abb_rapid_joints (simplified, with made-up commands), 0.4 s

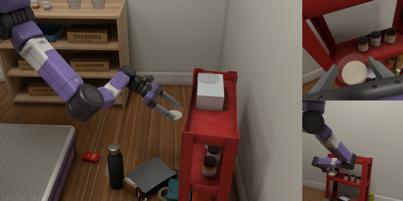R joints -143 -53 68 105 -9 -87 -82, 881 115 400, 82 -20 -53, -24 -97 -1, 84. Torso joints 31. Camera 853 -1076 1256, -5 83 -56, 100 6 -1
MoveAbsJ [-143.0,-53.5,67.9,104.6,-9.2,-86.9,-81.9], v10, fine, tool0;
g_MoveTo 83.9;
Set_torso [31.4];

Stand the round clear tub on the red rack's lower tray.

MoveAbsJ [-146.2,-53.1,69.9,93.9,-8.8,-79.6,-80.7], v150, fine, tool0;
g_MoveTo 81.4;
